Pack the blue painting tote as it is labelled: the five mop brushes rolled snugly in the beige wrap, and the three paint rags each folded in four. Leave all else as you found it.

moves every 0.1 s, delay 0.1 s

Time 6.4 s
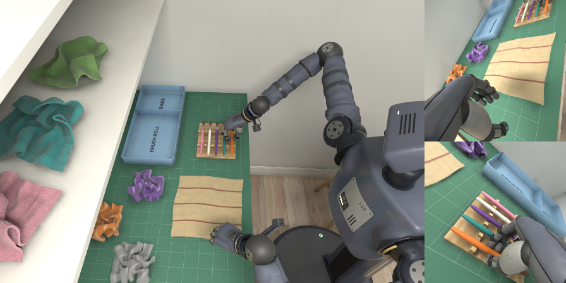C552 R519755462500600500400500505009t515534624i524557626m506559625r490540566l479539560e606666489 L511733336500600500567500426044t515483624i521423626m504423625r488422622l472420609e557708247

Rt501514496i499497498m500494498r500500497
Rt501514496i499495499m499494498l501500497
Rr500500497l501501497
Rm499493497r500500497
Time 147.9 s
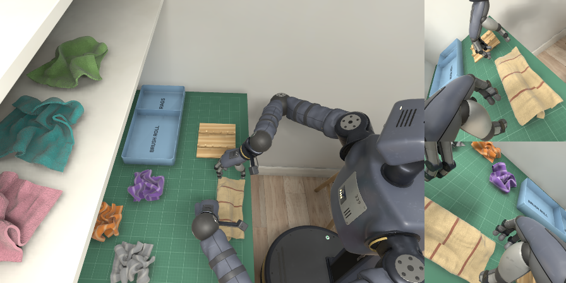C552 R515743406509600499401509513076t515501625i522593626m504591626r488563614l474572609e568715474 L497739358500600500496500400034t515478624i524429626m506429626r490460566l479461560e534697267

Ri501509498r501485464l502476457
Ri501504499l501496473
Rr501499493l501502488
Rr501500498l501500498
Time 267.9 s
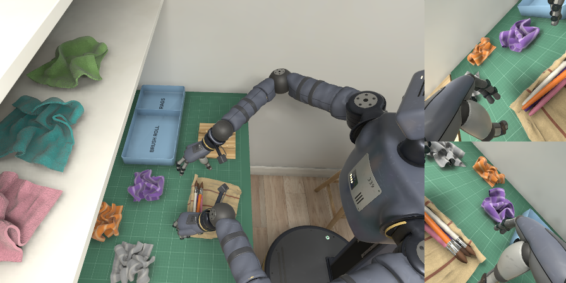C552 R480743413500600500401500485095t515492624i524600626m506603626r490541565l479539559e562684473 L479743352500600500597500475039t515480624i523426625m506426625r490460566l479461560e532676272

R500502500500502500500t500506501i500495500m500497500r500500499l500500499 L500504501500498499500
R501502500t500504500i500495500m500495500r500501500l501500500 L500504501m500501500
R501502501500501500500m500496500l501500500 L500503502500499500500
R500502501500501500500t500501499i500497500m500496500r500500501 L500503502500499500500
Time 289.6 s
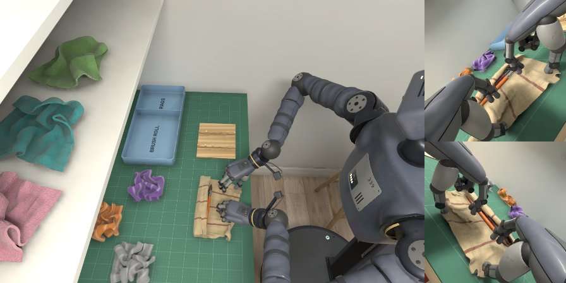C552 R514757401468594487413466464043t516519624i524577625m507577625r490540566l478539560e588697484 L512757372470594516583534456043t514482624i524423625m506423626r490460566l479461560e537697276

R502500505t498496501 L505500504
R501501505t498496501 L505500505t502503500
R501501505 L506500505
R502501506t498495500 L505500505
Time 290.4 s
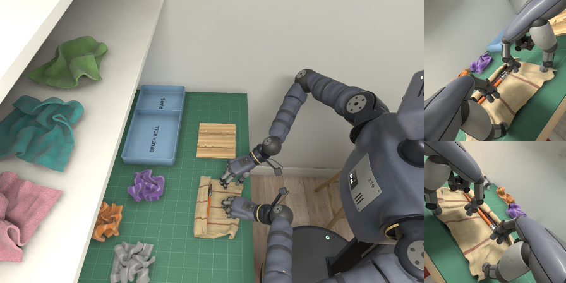C552 R516757405468594487413466465044t515518624i524577625m507577625r490540566l478539560e591694486 L517757376470594516583534456045t515483624i524423625m506423626r490460566l479461560e537700280

R501501503t497494500
R500501502 Lt501502501
hold
hold
R500496501t498494500 L500496501
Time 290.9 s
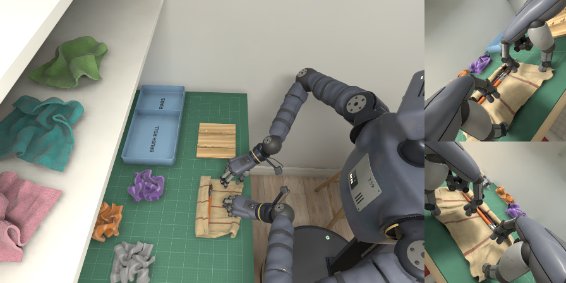C552 R516757406468594487413466465044t515517624i524577625m507577625r490540566l478539560e592693486 L518757377470594516583534456045t515483625i524423625m506423626r490460566l479461560e537700281

R501492501 L500491500
R502489501t500499500 L500489498t500501500
R503488501500500499500t501503500 L500489495500499500500t499499500e497491496
R504490501501503497500t502504500 L499490486499497497500e498489491
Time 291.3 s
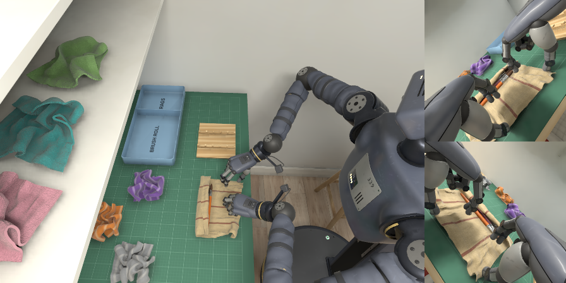C552 R517755407468594487413466465050t513512624i524577625m507577625r490540566l478539560e593692487 L518754377470594516583534456046t516485625i524423625m506423626r490460566l479461560e537699280

R505492502502505495500t502504500 L499492478498495495500e500489484
R507494503502505494500 L499494473497494494500t500499499e502491481
R508494504502505493500 L500494473497494493500e502490480
R509495504502506493500e495493501 L500495473497495493500e503489480
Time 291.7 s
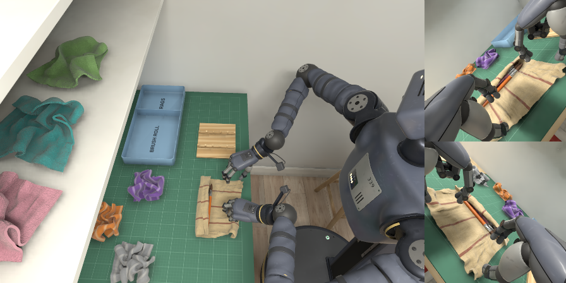C552 R519751408474596491409472469045t515516624i524577625m507577625r490540566l478539560e592689488 L518751368475596511588528461045t515484625i524423625m506423626r490460566l479461560e537695275

R509495504502506494500 L499494473497495494500e504488480
R508495504502506494500 L498495472498494494500e505488480
R508495504502505494500 L499495474498494494500
R505496502502503496500 L500497484
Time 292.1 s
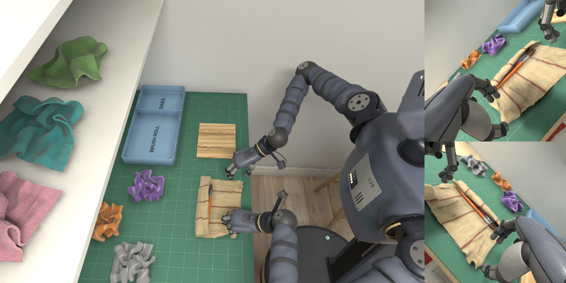C552 R523749410483598495404482477045t515517624i524577625m507577625r490540566l478539560e591687488 L518749356484598506593518467045t515483624i524423625m506423626r490460566l479461560e538690266

R502499501501501498500 L500499495
hold
hold
R500501499499495502500t500501500 L499502502499499498500m500501500
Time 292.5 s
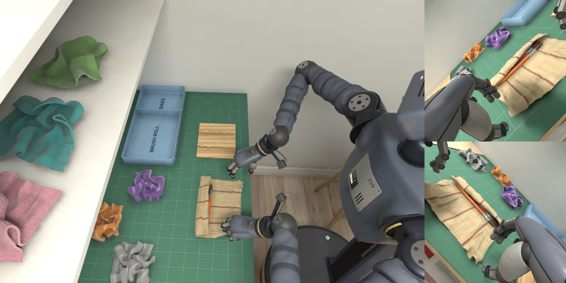C552 R525748411487599497403486479045t515517624i524577625m507577625r490540566l478539560e590686488 L518748352486599505594514470045t515483624i524423625m506423626r490460566l479461560e539688263

R501503498498490504500 L498504503499498497500
R501504499498488504500i500499500 L497505504499498496500t500496500i500502500m500503499l500500499
R501504499498488504500i499500500 L497506503499498496500t500498500m500501500l500501500
R501503498498488504500i500499500m500499500 L497506503499498496500t500496500m500502500l500500499
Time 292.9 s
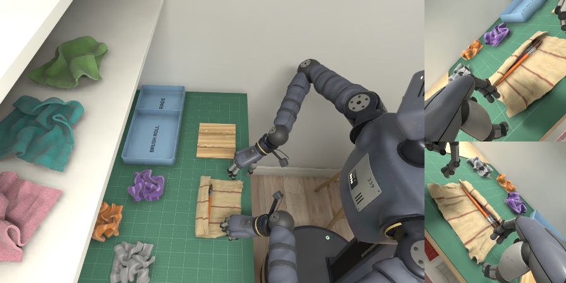C552 R525749410483598494407482468044t515517624i524577625m507577625r490540566l478539560e593685490 L517749353490599503595510472044t515483624i524424625m506424625r490460566l479461559e538689265

R501503499498488504500m499500500 L498506503499498496500t500499500i500501500l500500501
R500504499498488504500t500505500i500498500m500498500r500500499l501500499 L498505503499498496500t500497500i500502500m500502500l501500500
R500504499498488504500t500501500i500499500m500499500r499500500l501500500 L497505503499497496500t500501500i499500500m500501500
R500504499497488504500 L497505503499497496500t500496500i500502500m500503500
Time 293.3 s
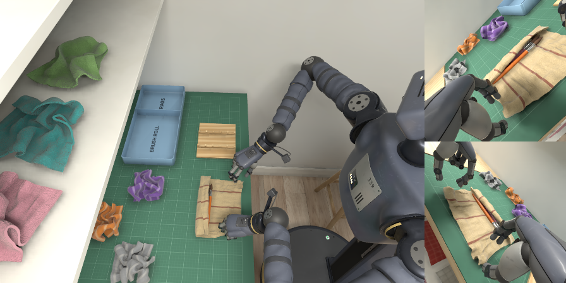C552 R525751409479597487416475452043t515518624i524576625m506576625r490540566l478539559e596683491 L516752354496600501597504475039t516480624i524426625m506426625r490460566l478461560e537689267

R500504499497489504500 L498506503499498497500t499501500i500501500m500499500
R501506498499492503500 L498507502499499498500m500499500
R501509498500496501500 L499509501
R500510499 L499509500t500501500i500499500
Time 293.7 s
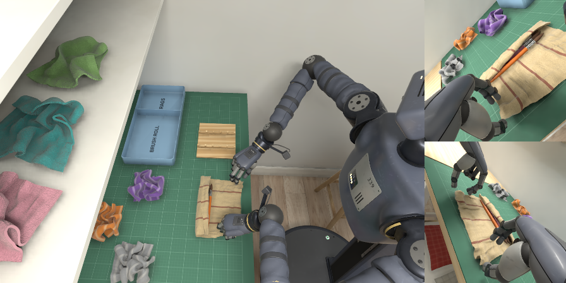C552 R525753408476595481426469441041t515519624i524575625m506575625r490540566l479539560e597682491 L515755355501600500598499478037t515479624i524427625m506427625r490460566l479461559e537691270

R500510500 L500509500500500500500
R500507500 L500507500
R500505500 L500505500
R500503500 L500503500e499498501
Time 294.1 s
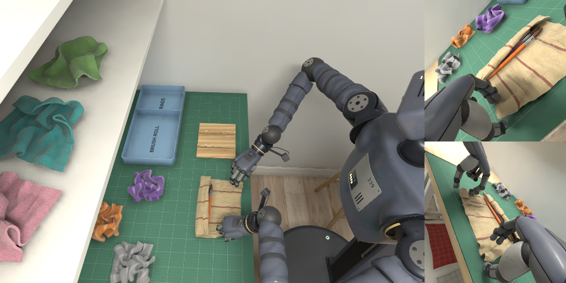C552 R525757408476595481426469440042t515519624i524575625m506575625r490540566l479539560e597684491 L515758356502600499598498478038t515480624i524426625m506426625r490460566l479461559e537693271

R500503500t500501500 L500503500
R498502498t499500500 Lt500496500i500502500m500503500
R496502496t500501500 L500501500t500497500i500503500
R494502495t500501500i500499500m500499500 L499501500t500496500i500502500
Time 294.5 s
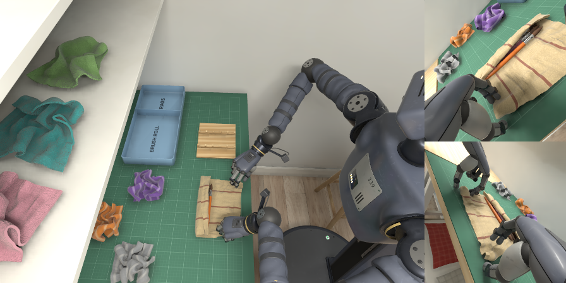C552 R525758408476595481426469440042t515518624i524575625m506575625r490540566l479539560e596685490 L515759356501600499598499478038t515480624i524426625m506426625r490460566l479461559e537692271

R493502495t501502500i500501500m500500501 L498501500t500499500i500503500m500502500
R493503496t501507499i500498500m500498500r500500499l500500499 L498500500t500497500m500502500
R493503496t501512499i500496500m500496499r500500497l500500497 L498500500t500499500i500502500m500502500
R494503496t501516497i499494499m500494498l501500497 L498501500t500497500
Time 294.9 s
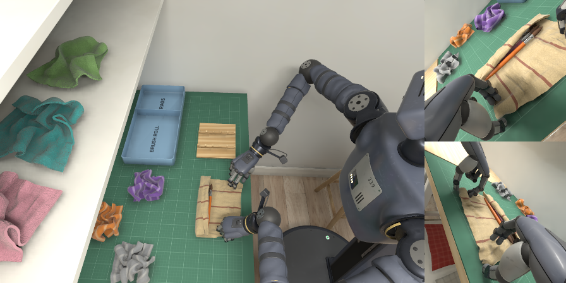C552 R523757406477595481426470440044t515516624i524575625m506575626r490540566l479539559e594686489 L515759356501600499598499478031t515476624i524430625m506430625r490460566l479461559e537692271

R494501495499500501500t501510499r500500497 L498501501t500499500i500502500m500502500
R495500495t500494501i500502500m500502501r500500502l500500502 L498500500t500497500m500502500
R495500496t499491502l500500502 L499500500t501492498i500504499m500504499r500499498l500499498
R495499496 L499500500t501486497i499507499m500506498r500500497l500500497
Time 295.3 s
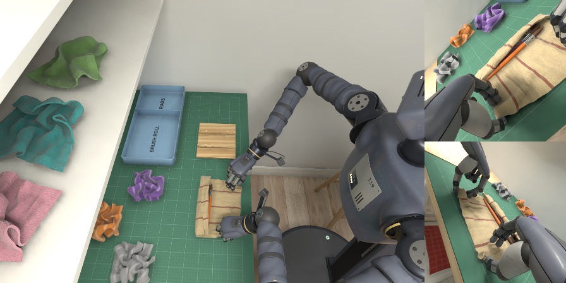C552 R520758404476595480426469440026t516529623i523570624m506570624r490540563l479539557e592688488 L514760356501600499598499478027t515474624i524432625m506433625r490460566l479461559e537692271

R495500497501500499500t499499500m500501500l500500501 L499500500m500506498
R496502498503500496500t500505499i500499500m500497499 L498500500t500492498i499505499m500505499r500500497l501500497
R497503499506500493500t500511498i500496500m500495499r500500497l500501498 Lt500495499i500504499m500504500r500500497
R498503499507500492500t501514497i500494499m500493498l501501497 L498500500t500496499l501499498
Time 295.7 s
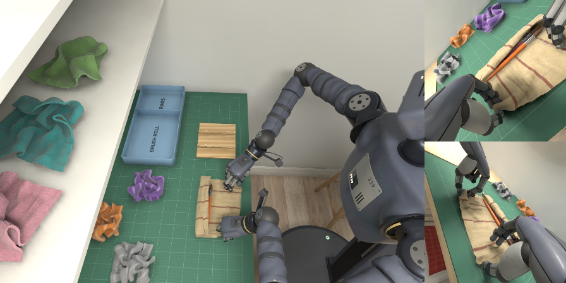C552 R519758403478596482426472439036t515522624i523573625m506573625r490540566l478539559e588687487 L513760356501600499598499478007t516461621i523439624m506439623r490460563l479461556e537692271

R499502499507500491500t500508499i500497500m500497500e479487495 L498500500i500503499m500503499r500500497l500500498
R500502499508500491500t500507498i500496499m500496499r500500497l501501498 L498500501t500496499i500503499m500503499l500500498
R500501500507500492500t499493503i500500501m500500502r500500503l500499503 Lt500497500i500503500r500499497l500500498
R500501499504499495500t499495502m500501501l500499503 Lt500499500i500502500m500501500l500499498
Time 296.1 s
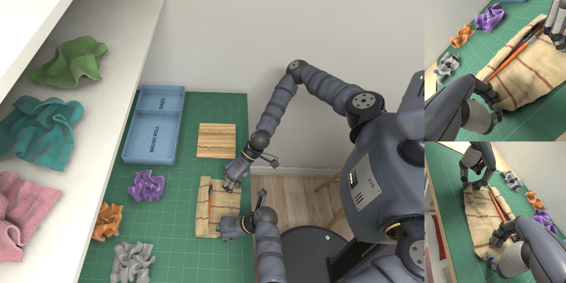C552 R518759403491599493423489437018t516534622i523568625m506567624r490540563l479540556e579682485 L512760356501600499598499478002t516459621i523441623m506442623r490460559l479460554e537692271

R500500500502500498500t500501500i500498500m500498500r500501501l500499501 Lt500501501m500500501r500499498
Rt500494501i500499500m500501500r500500501l500500501 Lt500502501i500501500r500499499l500499499
Rt500493501r500500501 Lt500503501m500499501r500498499l500499500
Rt500494502 Lt500503501i500500501r499499501l500500501
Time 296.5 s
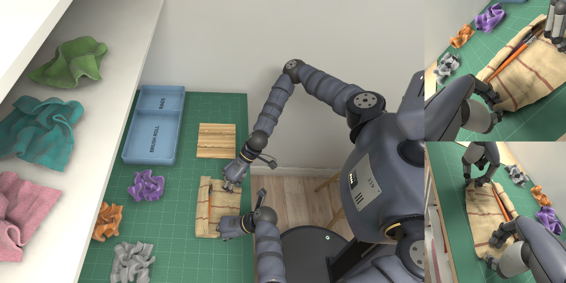C552 R519760403496600497423495437019t515532623i524566625m506566625r490540564l478539558e577681484 L512760356501600500598499478003t515460622i523442624m506442624r490459557l478459552e537692272

Rt500497501 Lt500503501i500499501m500499501r500500502l500500502
Lt500503501r500501503l501501503
Lr500501503l501501503
Rt500498500 Lr500501503l501501503
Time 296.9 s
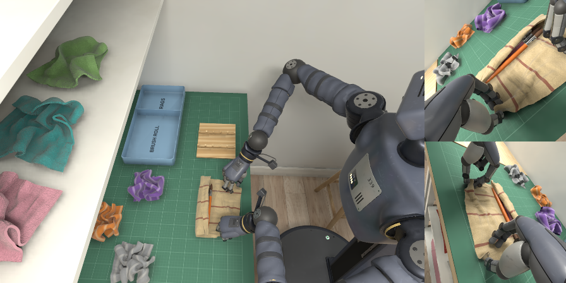C552 R519760403496600497423495437025t515527624i524567625m506568625r490540566l478539559e577681484 L512760356501600500598499478007t515463623i523441625m506441625r490459559l478459553e537692272

Rt500497500 Lr500500503
Rt500501500i500501500 Lr500500502l500500502
R499501499t500505499i500498500m500498500r500500499l501500499 Lt500501500i500499500m500499500r500500502l500500502
R499501499501500499500t500506499r500500497l501500497 Lt500501501r500500502
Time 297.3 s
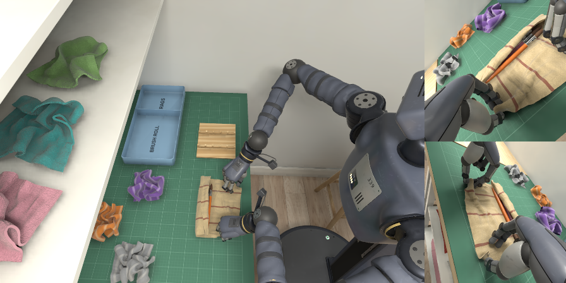C552 R519760403496600497423495437025t515527624i524567625m506568625r490540566l478539559e577681484 L512760356501600500598499478008t515464624i523441625m506441625r490459563l479460557e537692272

R498501499 L499500500m500499501r500500502l500500502
R497500498501500499500t500504499m500499499r500500497 Lr500501502l500501502
R497500498501500499500t500504499i500499499m500499499r500500497l500501498 Lt500495499i500502500m500502500r500501500l501500500
Ri500499500m500499500 Lt500494498i500503500m500503499r500500497l500500497
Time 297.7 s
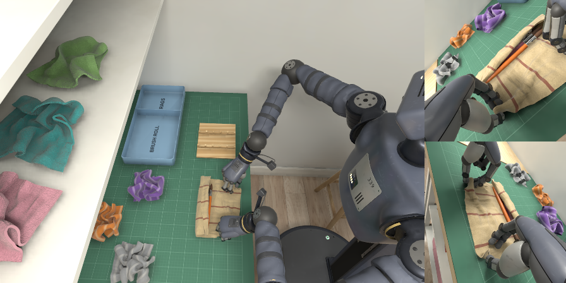C552 R518760403498600499422497437018t515532623i524565625m506565624r490540563l479539556e575681483 L512760356501600499598499478010t515466625i523441625m506441625r490460565l478461559e537692272

R499499499500500499500m500499500r500501498l500501498 Ll501500497
Rr500501498 L500500500m500502499r500500497
Ri500499500 Lr500499497l500499498
Rt500501500m500499500r500501499l500500499
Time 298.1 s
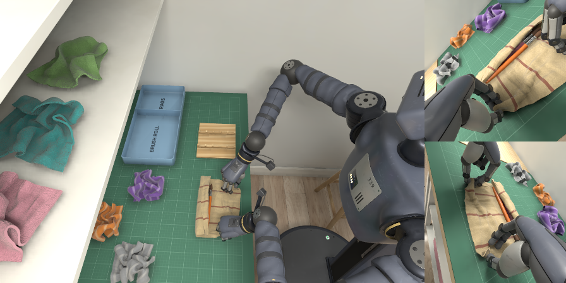C552 R518760402499600499422498437015t515534623i524564625m506564624r490541560l479540554e574681483 L512760356501600499598499478003t515461623i523443625m506443624r490460562l479461556e537692272

Rt500496502m500500501r500500504l500499504 Ll500499498
Rt500498502i500497501m500497501r500499506l500499506
Rt500498501i500500501m500501500
Rt500505498i500497499m500498499r500500501l501500500
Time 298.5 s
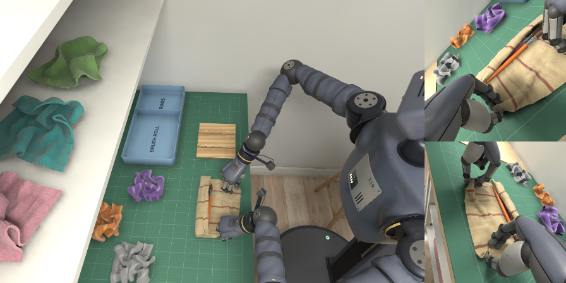C552 R518760402499600499422498437016t515532624i524563626m506563625r490540564l478539558e574681483 L512760356501600499598499478003t515461623i523443625m506443624r490459560l479460554e537692272

Rt501508498i500496499m500496499r500500497
R501500500t501508498i500495499
R501500499t500504500i500498500m500497500r500500497l501500497
R501500498t500503499i499498499m500498499r500500497
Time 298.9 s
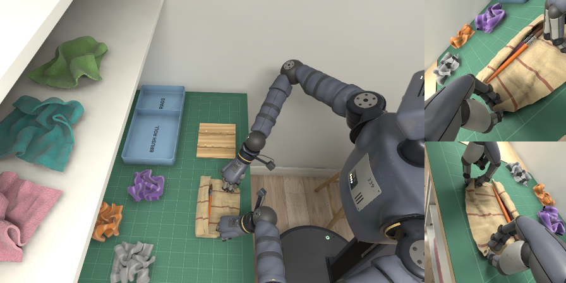C552 R518760402499600499422498437005t516539622i524558625m506559624r490540563l479539557e574681483 L512760356501600499598499478003t515461623i523443625m506443624r490459560l479460554e537692272

R501500498501500500500t500503499l500500498
R501500499i500498499r500500497l500500498
R501500499i500499500m500499500l500500498
R501500499500500499500r500501497l500501498
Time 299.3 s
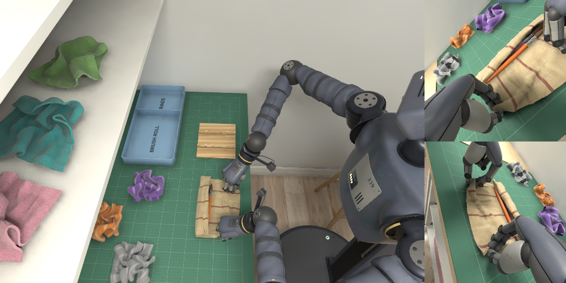C552 R518760402499600500422499437000t516542622i523557624m506558623r491540559l479539554e574681482 L512760356501600500598499478003t515461623i523443625m506443624r490459560l479460554e537692272

R501500498l500501498
hold
Rr499501499l500501499
Rl500501499
Rr499501499
Rr500502499l500501499
